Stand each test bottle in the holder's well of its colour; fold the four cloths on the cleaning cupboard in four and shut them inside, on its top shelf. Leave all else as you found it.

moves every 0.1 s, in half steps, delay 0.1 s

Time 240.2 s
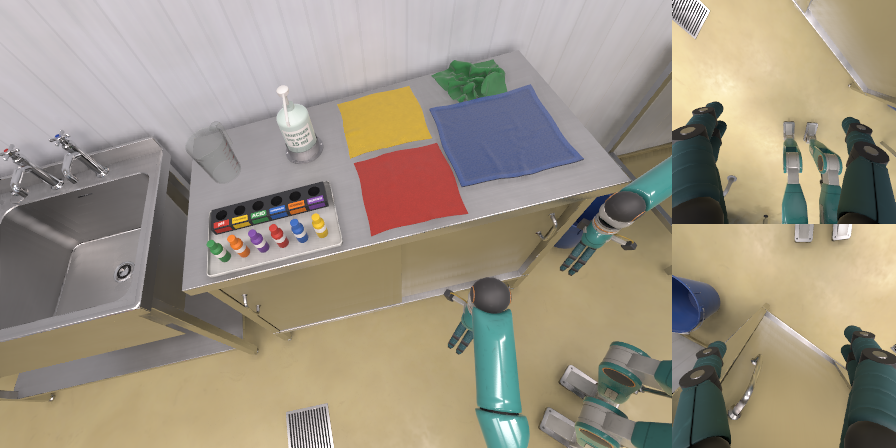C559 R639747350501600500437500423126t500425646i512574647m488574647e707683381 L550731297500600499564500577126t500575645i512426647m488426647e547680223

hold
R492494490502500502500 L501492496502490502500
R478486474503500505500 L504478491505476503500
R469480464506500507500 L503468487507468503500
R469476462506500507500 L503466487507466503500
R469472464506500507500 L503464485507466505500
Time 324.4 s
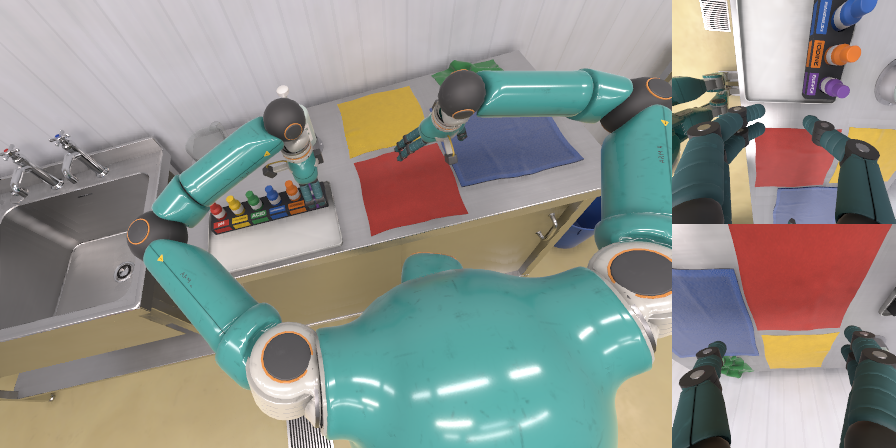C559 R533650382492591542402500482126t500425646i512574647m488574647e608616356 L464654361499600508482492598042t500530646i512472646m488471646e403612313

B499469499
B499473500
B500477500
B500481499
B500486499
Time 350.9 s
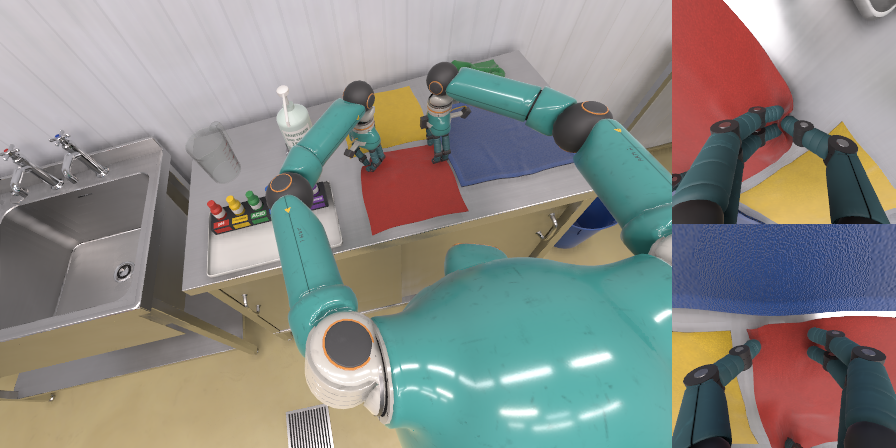C559 R542690413500600500518499402052t500465646i512534647m488534647e598632364 L493687404500600499422500562000t500506642i512492645m488491645e456628339

hold
R500502500
R500504500
R500506500
R500508500
R500508500
R500510500
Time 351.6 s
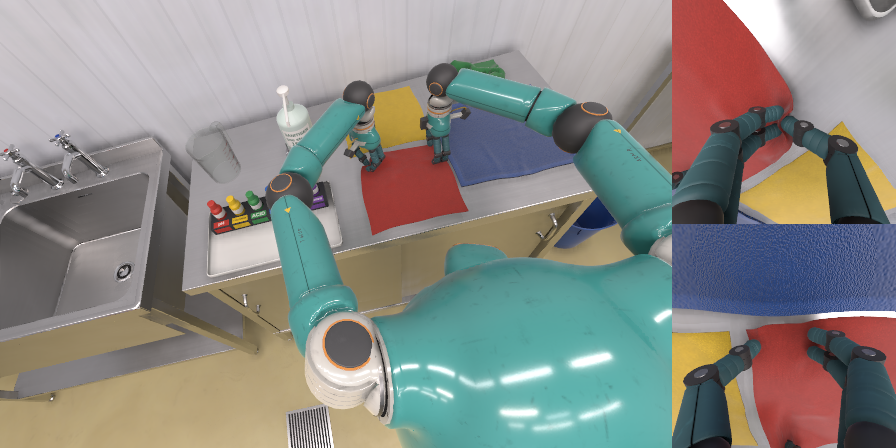C559 R541691413500600500518500402052t500465646i512534646m488534647e598633364 L493687404500600500422500562000t500506642i512492645m488491645e456628339

hold
R500508500
Rt500503499i500498500m500498500
R502506498t500509498i500494499m500494499
R501506496t500517496i500488498m500488498
Rt500524493i500481496m500481496
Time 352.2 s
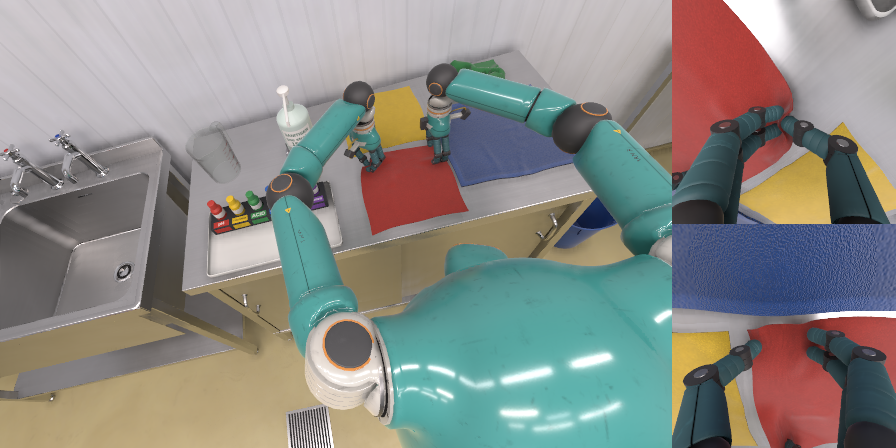C559 R541691412500600499518499402047t500468645i512532646m488532646e598633364 L493687403500600499422500562000t500506642i512492645m488491645e456628339

R502504498t500523492i500481495m500481495
R501504496t500514496i500487498m500486497
R501502496t500504501i500494500m500493500
R501502496t500497504i500499502m500499502
R501504496t500496504i500501502m500501502
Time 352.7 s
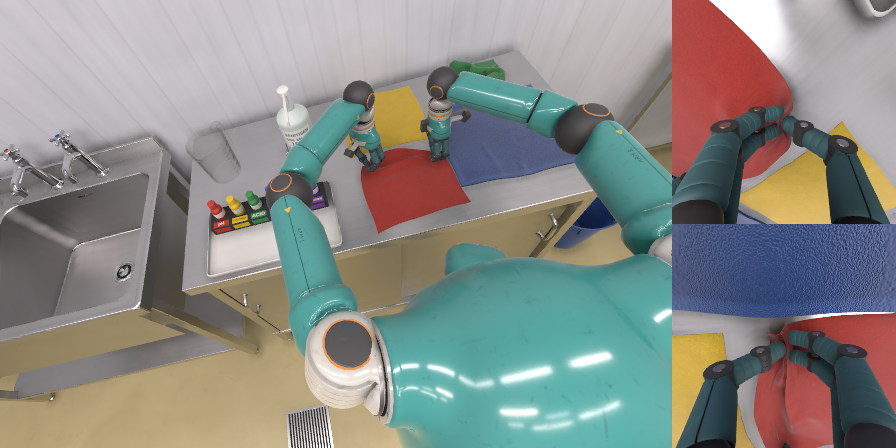C559 R542692411500600500518500402001t500493638i512512642m488511642e599634364 L493687404500600500422500562000t500506642i512492645m488491645e456628339

R501508496t500492504i500505503m500505503
Rt500491504i500507504m500507504
R501510496t500490504i500508504m500508504
R503510495t500497502i500505502m500504502
R503512495t500502500i500501501m500501501
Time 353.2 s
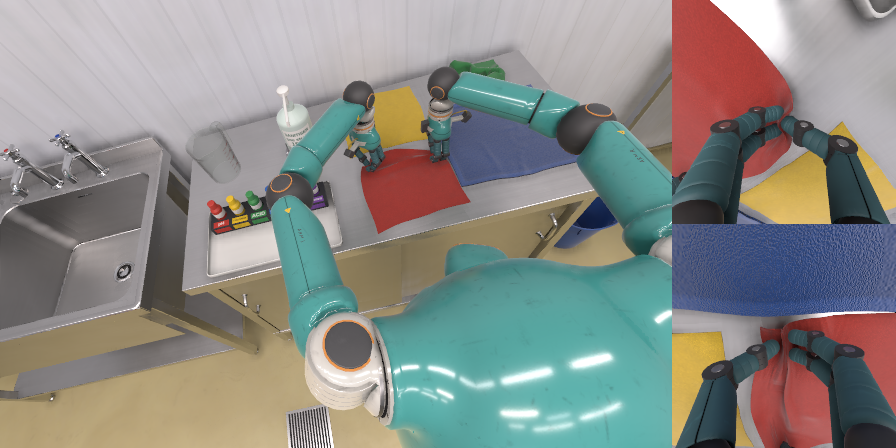C559 R542691410500600500518500402011t500485644i512513644m488513645e600634364 L493687403500600499422500562000t500506642i512492645m488491645e456628339

R503510495t500509497i500496499m500495499
Rt500517492i500489496m500489496
R503508495t500521489i500485494m500485494
R503504495t500517491
Rt500516492m500488495
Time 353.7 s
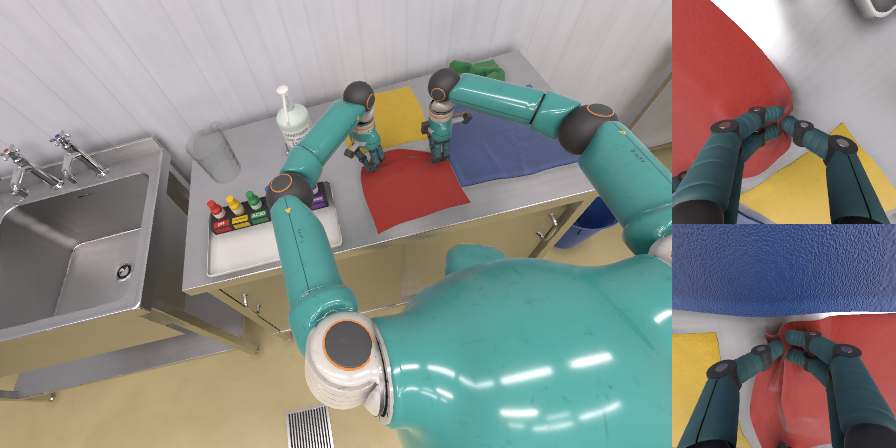C559 R542692409500600500518500402000t500493641i512509643m488509643e601634364 L493687404500600499422500562000t500506642i512492645m488491645e456628339

R501506496i500488495m500488495
Rt500516491m500487495
R501508496t500517491
R502508498
Ri500487495
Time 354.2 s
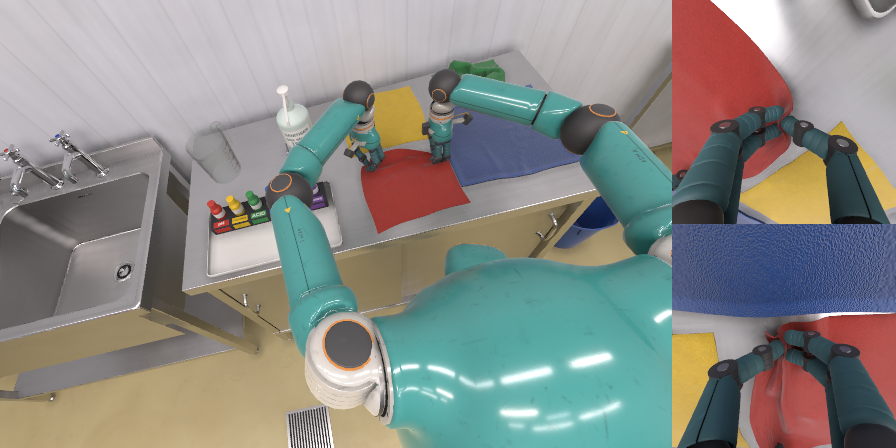C559 R542692409500600500518500402000t500493642i512508643m488508643e602634364 L493687404500600500422500562000t500506642i512492645m488491645e456628339

hold
hold
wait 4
R503498495500500500500 L503488493502510502500
R505488493502500500500 L503478487504520501500
R505480493504500501500t500518490m500487494 L505474485504522501500
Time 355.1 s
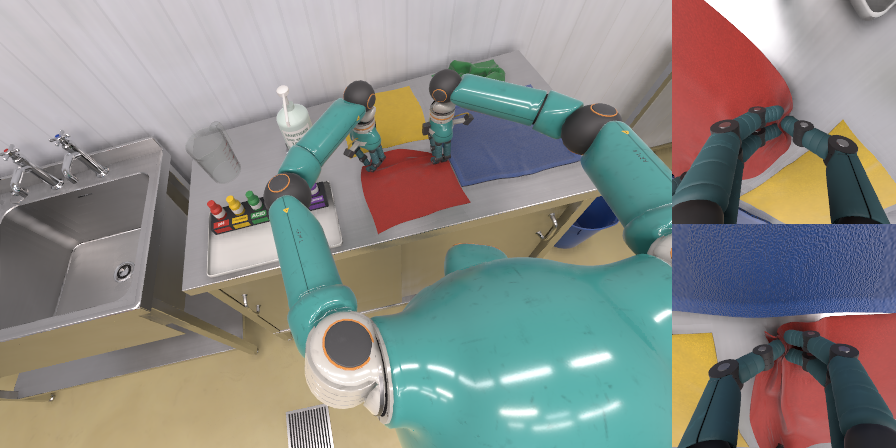C559 R542691408500600500518500402000t500493642i512508644m488508644e602634364 L493685403499600501425499566000t500506642i512492645m488491645e455627338

R505476493504500501500i500486494m500486494 L506476482502524502500
R504478491 L506480480502524502500t500483491
R504480489502500500500 L506482480502524502500
R504482489504500501500 L505484478502522502500
R504486489504500501500 L507484478504522501500i500516493
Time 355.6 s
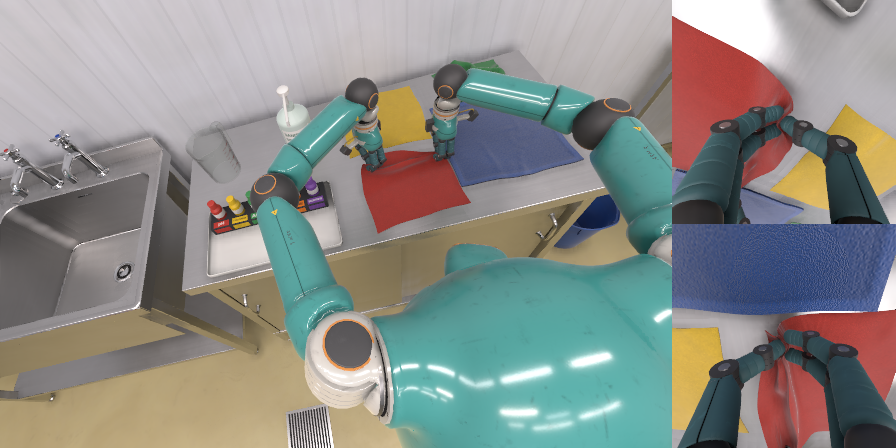C559 R543685405500600504518504402000t500493642i512508644m488508644e606632364 L495679398499600504441496581000t500505642i512492645m488491645e450624336

R505488487504500501500 L507484476504522501500
R505488485504500501500t500519490 L507488476505520503500
R504488483504500501500 L507488474505518503500t500483490
R506488482506500501500 L507488474505518503500i500516492
R506490482506500501500t500519489i500485493m500485493 L507488474505520503500m500518492
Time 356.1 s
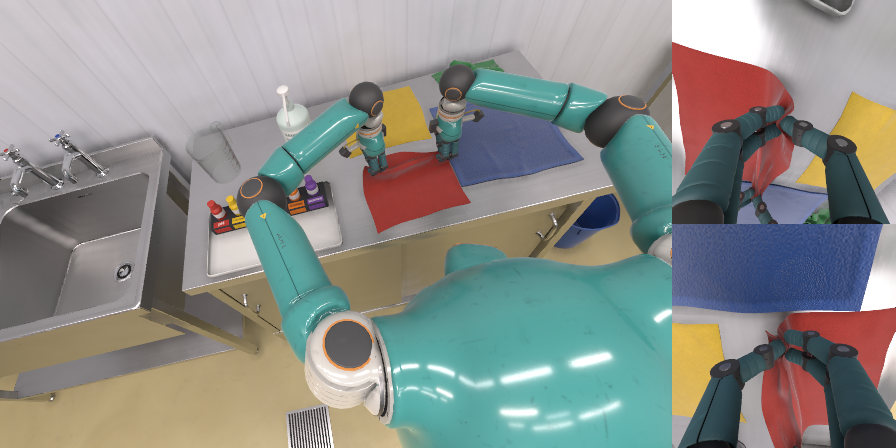C559 R545681402499600509518509402000t500493643i512508644m488508644e611631363 L497675391498600510458490590000t500505642i512493645m488491645e444622334

R506490480504500501500 L508490472505520503500
R505492478504500501500 L508492470505518503500
R505492478506500501500 L510492469505518503500
R507494478506500501500 L510492469505520503500
R507496476504500501500 L508494470505518503500
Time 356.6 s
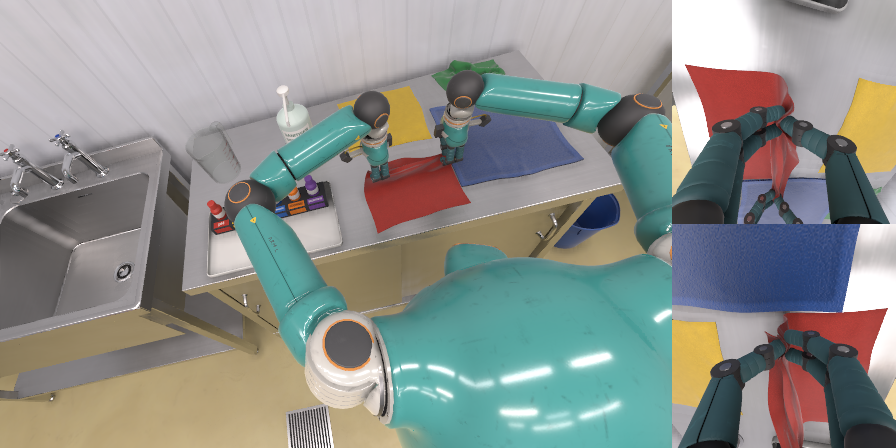C559 R546678396498599515518515403000t500493643i512508644m488508644e617631362 L499672383497599515475484596000t500505642i512493645m488491646e440620331

R505498485502500502500 L504498481503512503500
hold
L500502500498500500500
hold
hold
